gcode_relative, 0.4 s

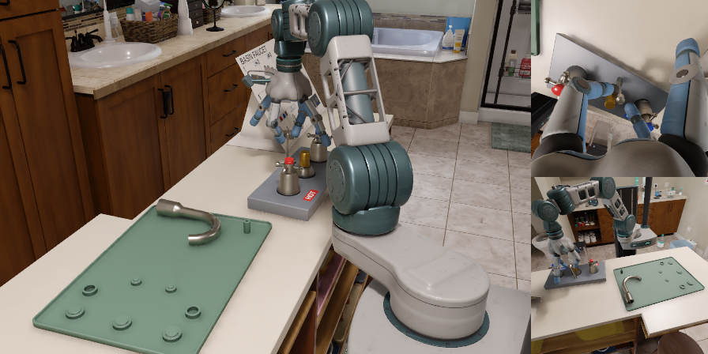R 447 -456 133, -1 1 -100, -36 -93 0, 34, tips 0 -27 157, 113 0 147, 0 27 157, -113 0 146. Base. Camera 83 696 589, 31 -85 -43, -94 -34 -1

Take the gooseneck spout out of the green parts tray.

G91 G1 X0.0 Y1.3 Z10.9 A0.0 B0.0 C0.0 S35.6
M100 (index) 6.2 0.0 -5.4
M100 (ring) -4.0 0.0 -3.1
